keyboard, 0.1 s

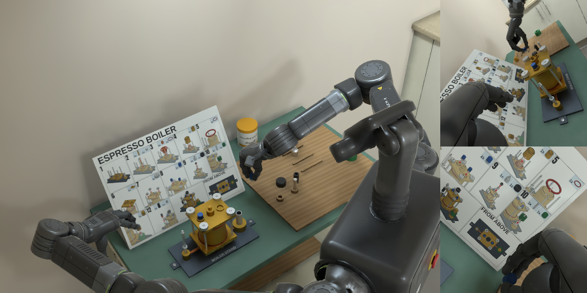R 31 1147 1159, 0 100 0, -66 0 75, 9, tips 15 35 124, 24 57 126, 6 60 125, -10 41 60, -22 40 54. L -318 1072 858, 19 96 21, -61 28 -74, 96, tips 15 12 123, 21 -106 124, 4 -106 125, -13 -107 122, -28 -104 102. Base. Camera 1281, -4 66 75, 100 6 0

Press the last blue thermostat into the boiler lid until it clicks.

R> a13 r7 s19 e3 x9 L> a1
